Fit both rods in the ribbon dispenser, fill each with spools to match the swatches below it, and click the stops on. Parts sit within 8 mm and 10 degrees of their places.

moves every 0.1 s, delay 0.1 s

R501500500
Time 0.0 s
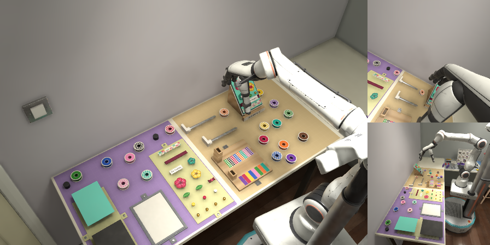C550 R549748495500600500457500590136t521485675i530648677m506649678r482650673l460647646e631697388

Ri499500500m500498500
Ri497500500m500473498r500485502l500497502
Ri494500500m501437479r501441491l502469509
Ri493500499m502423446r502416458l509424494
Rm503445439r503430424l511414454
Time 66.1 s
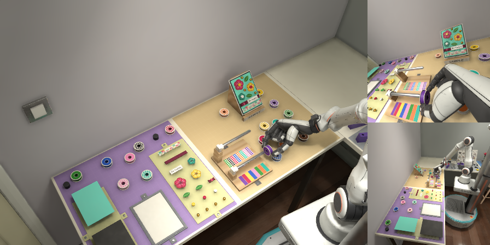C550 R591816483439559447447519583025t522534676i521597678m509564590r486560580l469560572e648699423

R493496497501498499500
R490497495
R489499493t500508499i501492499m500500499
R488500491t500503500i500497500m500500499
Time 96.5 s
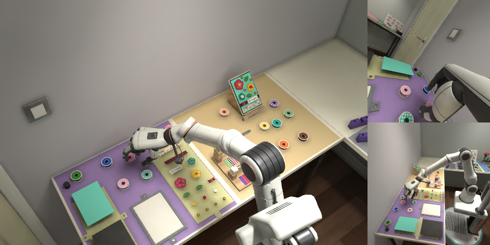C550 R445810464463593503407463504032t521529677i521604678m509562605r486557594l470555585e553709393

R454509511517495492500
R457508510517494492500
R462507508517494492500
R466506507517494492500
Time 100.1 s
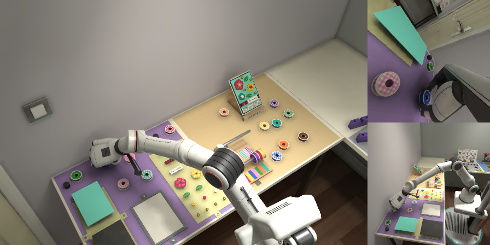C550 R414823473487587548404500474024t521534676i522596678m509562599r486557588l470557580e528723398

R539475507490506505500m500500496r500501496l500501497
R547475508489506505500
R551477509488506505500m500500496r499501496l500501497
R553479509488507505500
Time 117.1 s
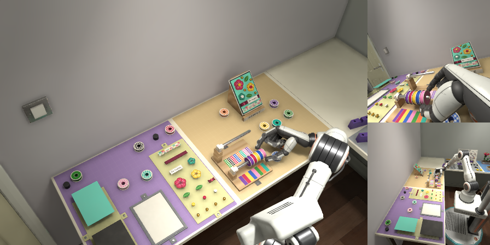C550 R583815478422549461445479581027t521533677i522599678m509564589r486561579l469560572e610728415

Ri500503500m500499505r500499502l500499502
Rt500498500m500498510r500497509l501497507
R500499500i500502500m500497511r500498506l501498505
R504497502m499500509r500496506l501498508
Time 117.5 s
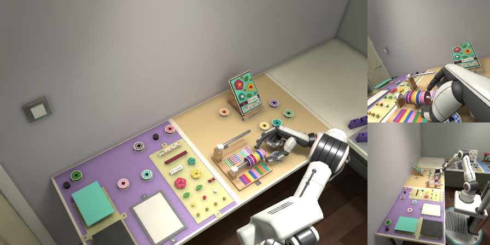C550 R583815478422549461445479581031t521530677i522602678m509562594r486560582l469558575e609728414

R509495504m499500506r500497505l501499506
R515492508
R518489510500500499500m500500502r500500503
R512482505503498498500r500501502l500500502
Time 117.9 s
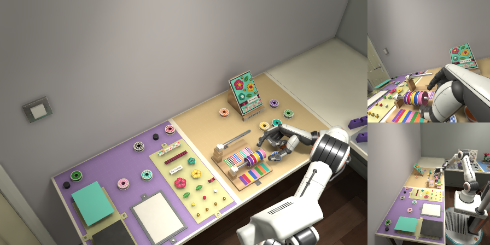C550 R587813480423549461445479581032t521530676i522604678m509561604r486556590l470556583e611729415

R501475499506497496500r500501502
R487471493508496495500r500501502
R475472490509495495500m500500501
R463476489510495494500
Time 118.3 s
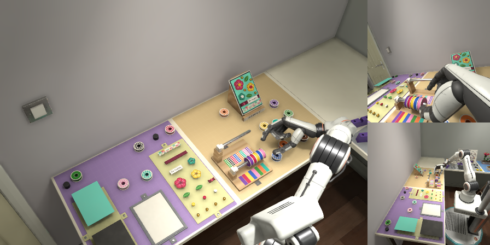C550 R588804481427556462441476577032t521530676i522604678m509561605r486557593l469556585e608724411

R454481488509495494500
R448485488509495495500
R445489489509495495500
R445493490510496495500
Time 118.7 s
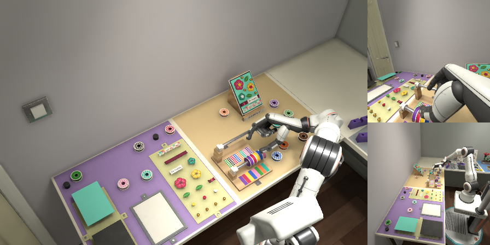C550 R569797476435568465433471569032t521530676i522604678m509561605r486557593l469556585e595713402

R443496490510496495500
R444498490509496495500
R445499490509496495500
R444501491510496495500
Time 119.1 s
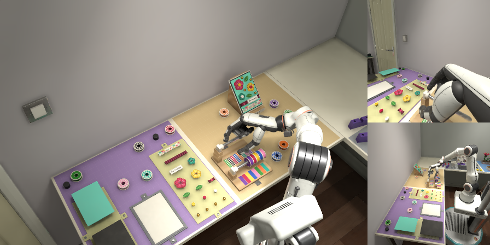C550 R546796473444578471426469559032t521530676i522604678m509561605r486557593l469556585e583707392

R444502491510496496500
R445503491510496496500
R444504491510496495500
R444504492510496495500
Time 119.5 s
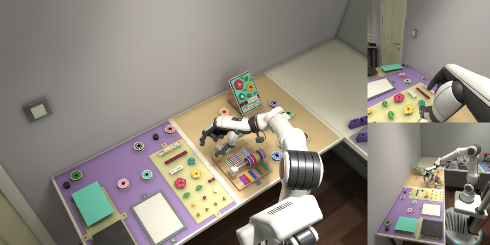C550 R522797469453585478419467549032t521530676i522604678m509561605r486557593l469556585e575704383

R444504492510496496500
R444505492510497496500
R445506492511497496500
R445506492511496495500
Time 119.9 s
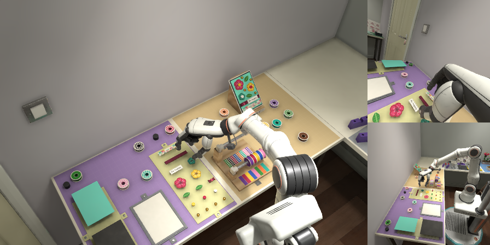C550 R498800467462591488413469539032t521530676i522604678m509561605r486557593l469556585e571703379

R444506492510496495500
R444506492510496496500
R444506492511496496500
R445506491510496496500
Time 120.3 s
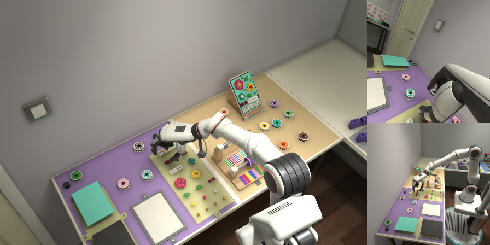C550 R475803464471596499408472528032t521530676i522604678m509561605r486557593l469556585e565703380

R444506491510496496500
R444507492510496496500
R444507492510495496500
R444507492511495496500
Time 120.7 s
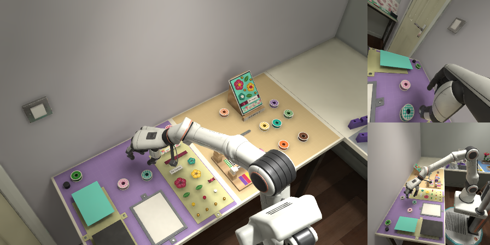C550 R451807462479597510404477518032t521530676i522604678m509561605r486557593l469556585e556706384

R444506491511496496500
R445506491510496496500
R445507492510495497500
R444507492510495497500
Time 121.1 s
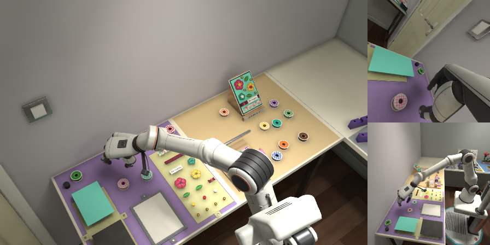C550 R428810460486596523402484509032t521530677i522604678m509561605r486557593l469556585e542711388

R444507491510495496500
R444507491510495496500
R445508491510495496500
R450508492510495496500
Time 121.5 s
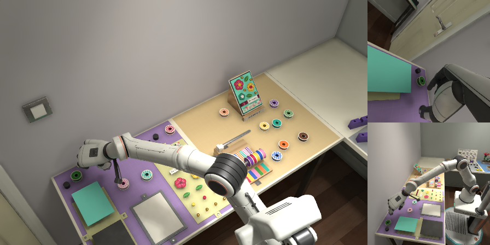C550 R404813457492593536400491499032t521530677i522604678m509561605r486557593l469556585e526721390

R458508493510495496500
R471507495509496498500
R483504497506497499500
R493501499
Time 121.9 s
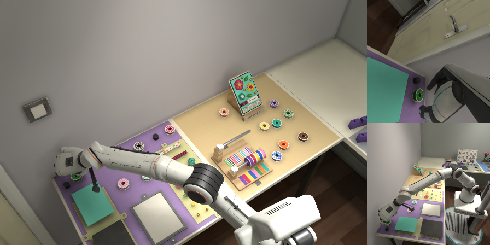C550 R386816455496588547400500492032t521530676i522604678m509561605r486557593l469556585e512733390

hold
R501500501501500501500
hold
R501499500
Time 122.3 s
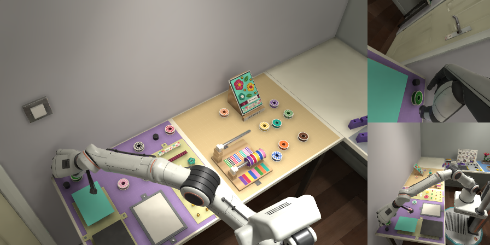C550 R384817456495587549400500491032t521530677i522604678m509561605r486557593l469556585e511734390

hold
hold
R502498500
R503498500
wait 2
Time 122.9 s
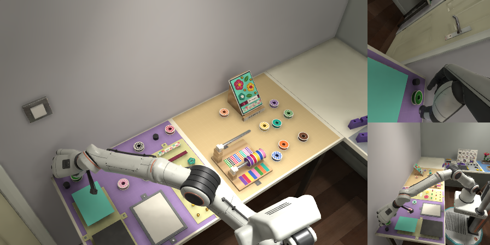C550 R384817456495587550400500491032t521530676i522604678m509561605r486557593l469556585e511734390

hold
R501506500
R501512501
R501517501
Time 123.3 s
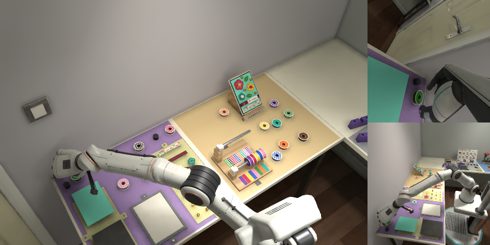C550 R384819456495587550400500491032t521530677i522604678m509561605r486557593l469556585e511734390

R501516500t501503500i500497500
R502513499t501505500i500495500
R501508499t500505500
R501502500t500504500i500495500
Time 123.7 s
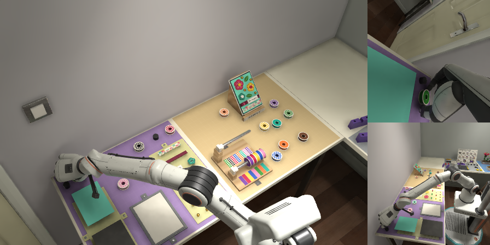C550 R384825456496587550400500491027t522533676i522601678m509561605r486557593l469556585e509736391

R501500500t500504500i500495500
Rt500499500i500499500
Rt500503499i500496499m500501499r500500499l501500498
R501498499t500508498i500492498m500500496r500500496l501500496
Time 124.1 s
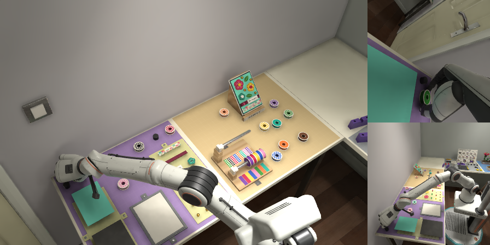C550 R384826456495587550400500491025t521534677i522599678m509561605r486557593l469556585e509737391

R501493499t501510498i501491498m500500495
R504487500m500500495r500500496l501501496
R516482504497501502500t501510498i501491498m500500495r500500496l501501496
R531481507494503504500m500500496r500500496
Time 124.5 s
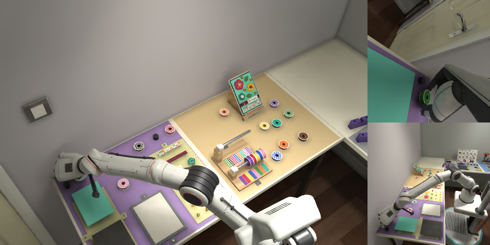C550 R385823456495587549400499491023t521535676i522598678m509562599r486557589l470557580e510736391

R543480510491504505500m500500496r500501496l500501497
R550481511490505505500m500500496r500501496l500501497
R554482513490505505500m500500496r499501496l500501497
R555484513490505505500m500500496r499501497l500501497
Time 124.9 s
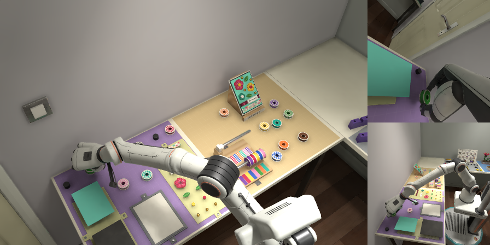C550 R404815460490592539400490498023t521536676i522598678m509562594r487557583l470558576e523723391

R555486512490505505500
R555487512489505504500m500501497r500502498l500501498
R556487512489505504500
R556488512490505505500
